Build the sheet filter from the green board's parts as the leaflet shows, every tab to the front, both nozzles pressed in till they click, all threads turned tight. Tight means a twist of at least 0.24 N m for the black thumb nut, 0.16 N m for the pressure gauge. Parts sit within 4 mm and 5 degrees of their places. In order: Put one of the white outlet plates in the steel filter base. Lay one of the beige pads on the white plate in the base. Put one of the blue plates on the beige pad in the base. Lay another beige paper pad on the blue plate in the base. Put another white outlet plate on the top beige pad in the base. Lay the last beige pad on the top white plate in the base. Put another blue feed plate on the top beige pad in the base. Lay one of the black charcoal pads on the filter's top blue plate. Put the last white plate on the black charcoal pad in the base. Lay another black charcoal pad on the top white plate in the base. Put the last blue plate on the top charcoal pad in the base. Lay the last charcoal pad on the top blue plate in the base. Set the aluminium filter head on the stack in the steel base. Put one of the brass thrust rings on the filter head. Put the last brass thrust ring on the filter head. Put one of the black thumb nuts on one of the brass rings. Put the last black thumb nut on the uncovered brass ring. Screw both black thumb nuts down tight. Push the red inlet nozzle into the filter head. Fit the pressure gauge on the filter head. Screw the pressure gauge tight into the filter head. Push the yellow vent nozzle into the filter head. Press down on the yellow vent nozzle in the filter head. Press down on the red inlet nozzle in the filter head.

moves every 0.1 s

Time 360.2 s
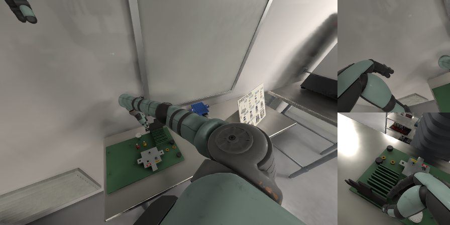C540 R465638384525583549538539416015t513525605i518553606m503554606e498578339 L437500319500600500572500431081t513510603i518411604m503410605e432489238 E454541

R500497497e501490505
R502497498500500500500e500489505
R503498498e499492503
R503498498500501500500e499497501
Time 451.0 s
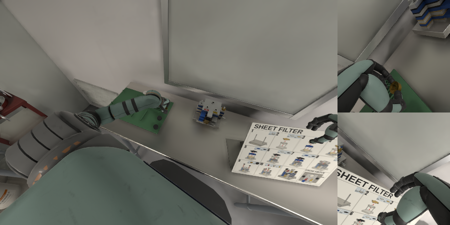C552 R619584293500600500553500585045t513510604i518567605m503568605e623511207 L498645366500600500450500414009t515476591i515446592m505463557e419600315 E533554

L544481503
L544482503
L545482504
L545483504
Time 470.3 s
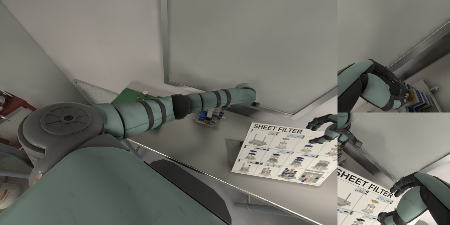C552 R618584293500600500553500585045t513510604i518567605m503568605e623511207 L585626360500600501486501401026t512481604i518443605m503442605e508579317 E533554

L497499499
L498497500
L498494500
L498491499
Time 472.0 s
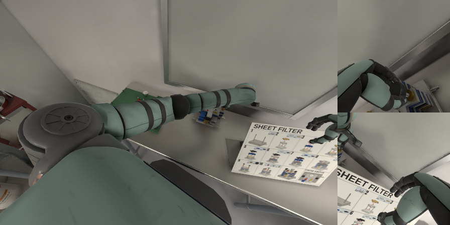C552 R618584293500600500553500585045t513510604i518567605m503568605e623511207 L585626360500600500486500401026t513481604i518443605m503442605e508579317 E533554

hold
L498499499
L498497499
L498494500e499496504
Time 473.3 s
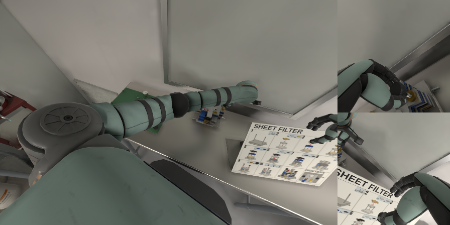C552 R618584293500600500553500585045t513510604i518567605m503568605e622510207 L584623359500600500486500401026t513481604i518443605m503442605e507578318 E533554

L499504499
L498503499
L498503499
Lt503484496
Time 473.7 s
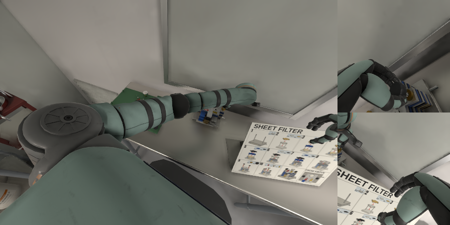C552 R618584293500600500553500585045t513510604i518567605m503568605e622510207 L585626359500600500486500401026t513481604i518443605m503442605e508579318 E533554

L498500499
hold
L498499500
hold
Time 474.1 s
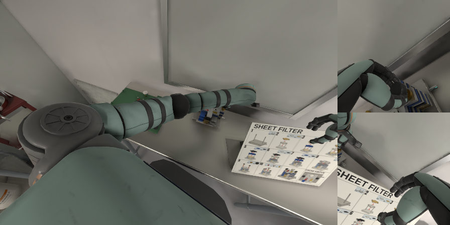C552 R618584293500600500553500585045t513510604i518567605m503568605e622510207 L585626359500600500486500401026t514481604i518443605m503442605e508579318 E533554

Lt500483495
hold
hold
hold
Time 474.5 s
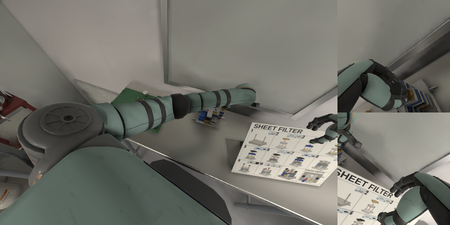C552 R618584293500600500553500585045t513510604i518567605m503568605e622510207 L585626359500600500486500401026t514481604i518443605m503442605e508579318 E533554

hold
hold
L498500500
L498502500499501500500
L498501499500509500500t499484496
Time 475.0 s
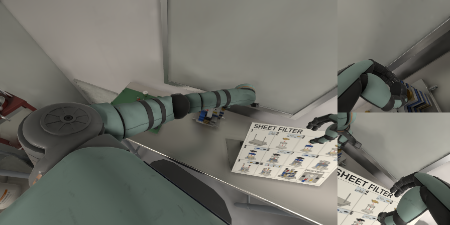C552 R618584293500600500553500585045t513510604i518567605m503568605e622510207 L585627360500600500486500401026t514481604i518443605m503442605e508579318 E533554

L498499499500518500500
L497499499500524500500
L497498500500528500500
L498498500500529500500
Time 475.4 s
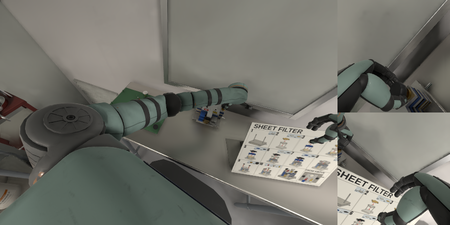C552 R618584293500600500553500585045t513510604i518567605m503568605e622510207 L584627359499600500453500412026t513481604i518444605m503442605e500583323 E533554

L498498499499529499500
L498499499499530499500
L498498500500529500500
L498498500500526500500
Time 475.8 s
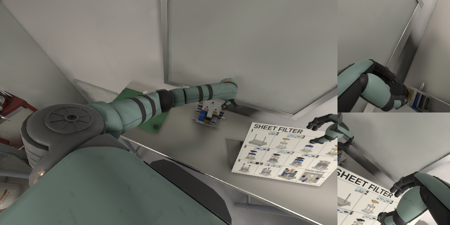C552 R618584293500600500553500585045t513510604i518567605m503568605e623510207 L585628359499600500420499440026t513481604i518444605m503442605e493583328 E533554

L498497500500522499500t500487497i500507498m500505498e496493507
L498497500500512499500t500496499i500502499m500501499
L498497500499504500500t499500500i500499500m500499500
L498497500499501500500t499501500i500499500m500498500
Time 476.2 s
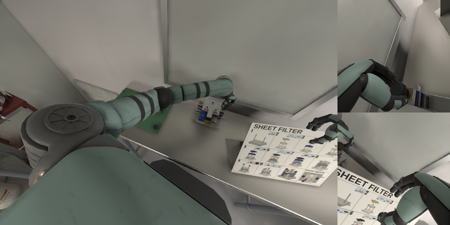C552 R618584293500600500553500585045t513510604i518567605m503568605e623511207 L585628359500600500409500458028t514482604i518442605m503442605e492581330 E533554

Lt499502500i500498500m500498500
L498498500t499502500i500498500m500497500
Lt499505500i500493500m500494500
hold
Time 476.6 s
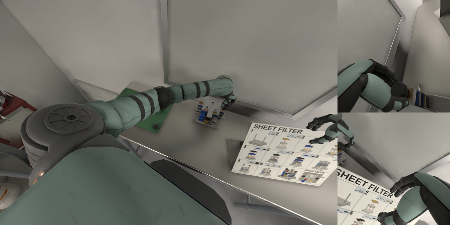C552 R618584293500600500553500585045t513510604i518567605m503568605e623511207 L584627359500600500409500458036t513486604i518438605m503437605e492581330 E533554

Lt500502500
hold
hold
hold
L498493499
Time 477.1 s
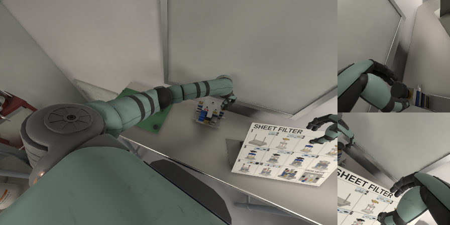C552 R618584293500600500553500585045t513510604i518567605m503568605e623511207 L584627359500600500409500458040t513487604i518435605m503435605e492581330 E533554

L496487499
L487483498500498500500
L476482497500497500500t500502500i500497500m500497500
L463490495500496500500t500503500
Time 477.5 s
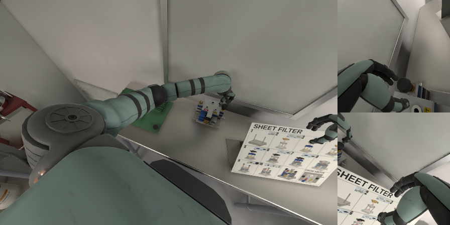C552 R618584293500600500553500585045t513510604i518567605m503568605e622511207 L579621358500600501410500456041t513487604i518434605m503434605e486582333 E533554

L452501493499494500500
L448507493499493500500
L449509493500493500500
L450511493500493500500
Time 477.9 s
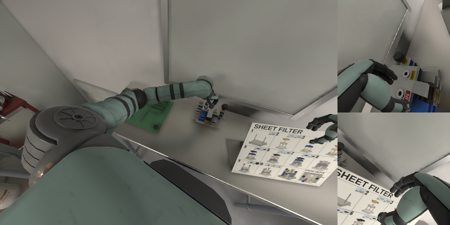C552 R618584293500600500553500585045t513510604i518567605m503568605e623511206 L556624355501600501416501446046t513490604i518432605m503432605e465589335 E533554

L449512493499494501500
L450512493499494501500
L450513493499493501500
L450514493499493500500
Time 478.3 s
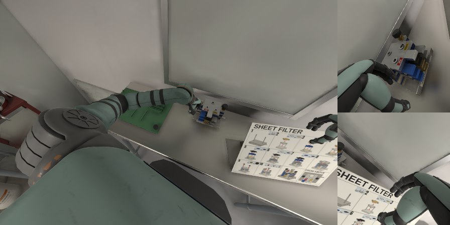C552 R618584293500600500553500585045t513510604i518567605m503568605e623511207 L535630352500600500421500438046t513490604i518432605m503432605e444593333 E533554

L450513493500494500500
L450513493500494501500
L450514493499493501500
L451515493499493500500
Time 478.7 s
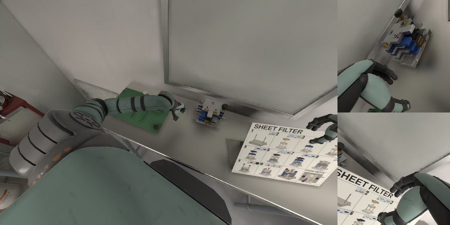C552 R618584293500600500553500585045t513510604i518567605m503568605e623511207 L513637349500600500428500431046t513490604i518432605m503432605e424594325 E533554

L451515493500494500500
L452515493500494501500
L452516493500493501500
L452518493500493500500
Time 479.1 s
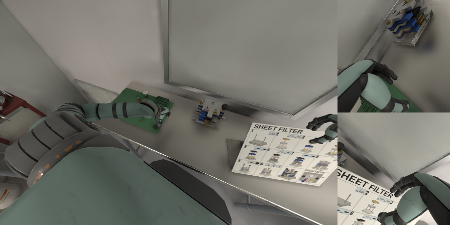C552 R619584293500600500553500585045t513510604i518567605m503568605e623511207 L492644346500600500435500424046t513490604i518432605m503432605e407589315 E533554

L455517493500494500500e470483479
L468514495500496500500
L482510497500498500500
L492505498500499501500
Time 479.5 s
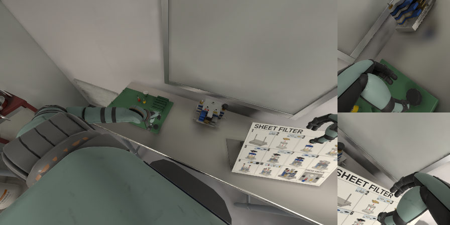C552 R619584293500600500553500585045t513510604i518567605m503568605e624511207 L480650345501600500439500421046t513490604i518432605m503432605e397584308 E533554

L498501499
hold
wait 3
L500498499
L501498499
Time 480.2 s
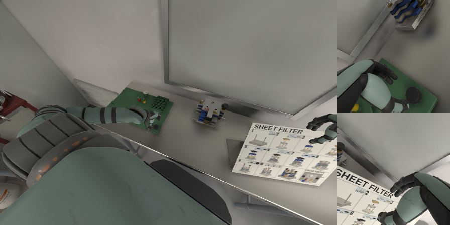C552 R619584293500600500553500585045t513510604i518567605m503568605e623511207 L480650345500600500439500420046t513490604i518432605m503432605e397584308 E533554

hold
hold
hold
L500502497
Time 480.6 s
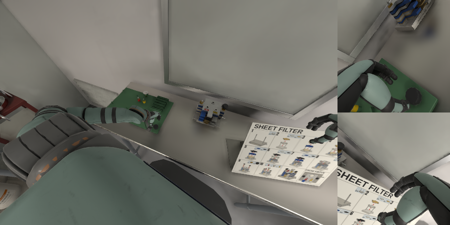C552 R619584293500600500553500585045t513510604i518567605m503568605e623511207 L480650345500600500439500420046t513490604i518432605m503432605e397584308 E533554

L500507494
L500512493500499500500
L500514494
L500514496
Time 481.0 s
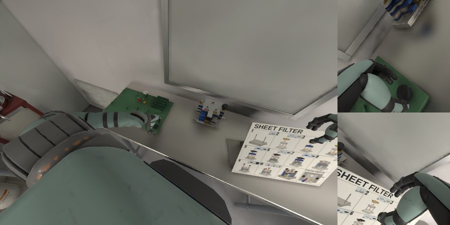C552 R619584293500600500553500585045t513510604i518567605m503568605e623511207 L480656342500600500440500420046t513490604i518432605m503432605e398588305 E533554

L500512498
L500509499
L500505499
hold
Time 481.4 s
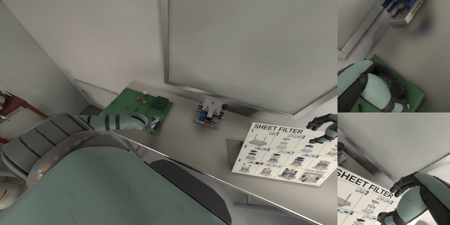C552 R619584293500600500553500585045t513510604i518567605m503568605e623511207 L480660342500600500440500420046t513490604i518432605m503432605e399591303 E533554

hold
Lt500496500i500503500m500502500
Lt500494500i500505500m500505500
Li500505500
Lt500495500i500505500m500505500
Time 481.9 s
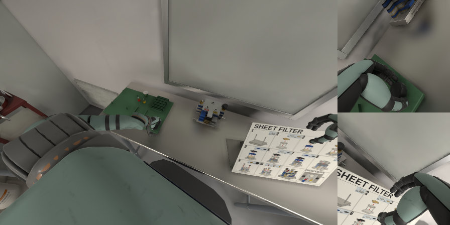C552 R619584293500600500553500585045t513510604i518567605m503568605e623511207 L480660342500600500440500420036t513485604i518436605m503436605e399591304 E533554

Lt500496500i500505500m500505500
Lt500496500i500505500m500505500
Lt500496500i500505500m500505500
Lt500501500i500505500m500505500
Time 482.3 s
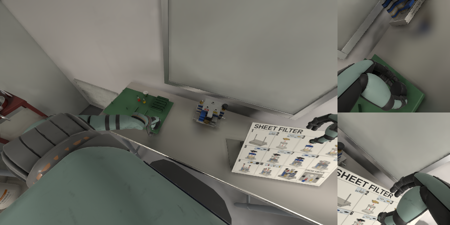C552 R619584293500600500553500585045t513510604i518567605m503568605e623511207 L480660342500600500440500420028t513482605i518441605m503441605e399591303 E533554

Lt500497500i500502500m501500500
Lt500490498i500505499m501501499
Lt501483496i499507498m500502499
Lt501483495i499509497m500504498
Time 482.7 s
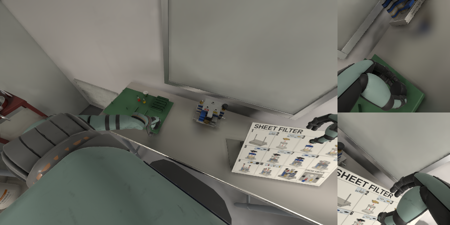C552 R619584293500600500553500585045t513510604i518567605m503568605e623511207 L480660342500600500440500420026t513480604i518442606m503441605e399591304 E533554

Lt501483496i499511497m500507498
hold
hold
R498492501500499500500 L500493499
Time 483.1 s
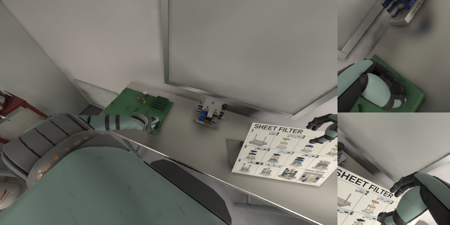C552 R619584293500600500553500585045t513510604i518567605m503568605e623511207 L480660342500600500440500420026t513480604i518442605m503441605e399591303 E533554

R496485506500496500500 L501487500
R488484520500488500500 L507477502500499500500
R480486535500480500500 L515468505500498500500
R477494542500476500500 L526469511500497500500
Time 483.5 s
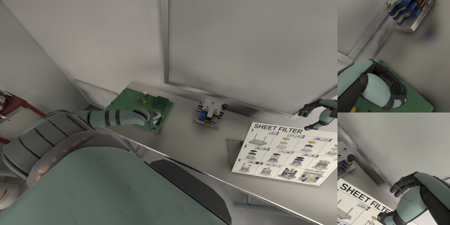C552 R613578305501600500533500594045t513510604i518567605m503568605e622508214 L485649345500600500442500419026t513480604i518443605m503442605e400589307 E533554

R477503544500475500500 L536474515500496500500
R478509544500475501500 L541476517500495500500
R478511541501476501500 L542477516500495500500e541515524
R479514538501477501500 L543478516500495500500e544512524
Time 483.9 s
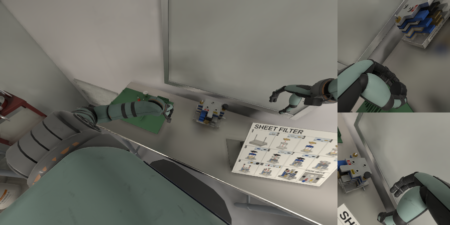C552 R603582323500600499497501600045t513510604i518567605m503568605e621512231 L503640351500600500448500415026t513480604i518443605m503442605e415596316 E533554

R479516536501478500500 L542478515501495500500
R479519536502478500500 L542479515501494500500
R479522536501478501500 L542480516500494499500
R480526536501479501500 L543481516500495499500
